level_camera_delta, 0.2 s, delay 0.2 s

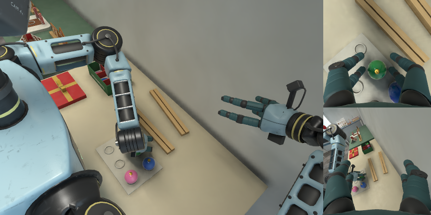R 245 388 360, -45 45 77, 89 30 35, 112, tips 19 -66 131, 19 66 131, -19 66 131, -19 -66 131. L -43 693 416, 2 88 48, 100 0 -5, 55, tips 19 35 131, 19 -35 131, -19 -36 131, -19 36 131. Base. Camera 743, 6 75 66, 100 -7 0

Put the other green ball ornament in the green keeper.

R500500500500500500500 L500500500500500500483t500493499i500509499m500510499r500490499 B500500500
